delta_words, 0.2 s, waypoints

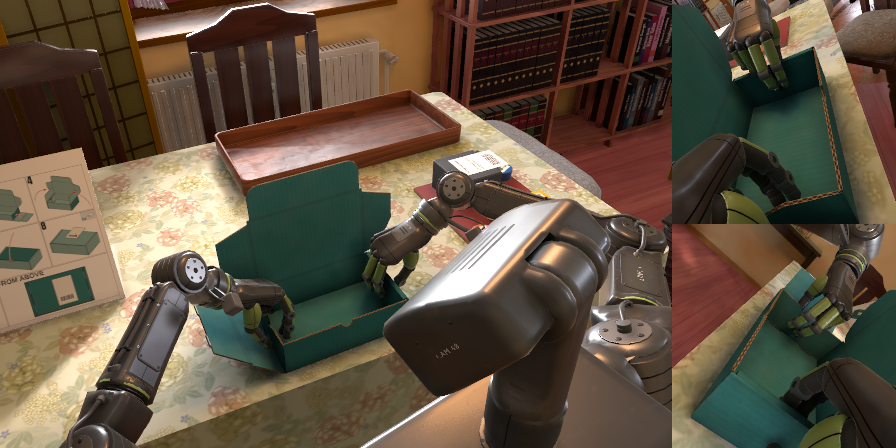R 60 752 836, -20 98 -4, -90 -20 -39, 10, tips 16 35 122, 23 59 123, 6 60 123, -10 44 56, -22 42 51. L -138 754 726, 19 98 -9, -72 7 -69, 20, tips 14 -28 124, 24 -62 125, 7 -66 126, -10 -42 58, -22 -40 53. Base. Camera 1544, -3 58 81, 100 5 0

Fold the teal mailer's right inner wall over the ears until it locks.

R right 1 down 16 near 2 tipnear 2 tipright 1 close 3t501504498i500500500m500500500r499500502l501499501 L left 1 down 1 away 1 tipaway 0 open 5t501502500i499496501m500499500r501501508l501500510 B500500500
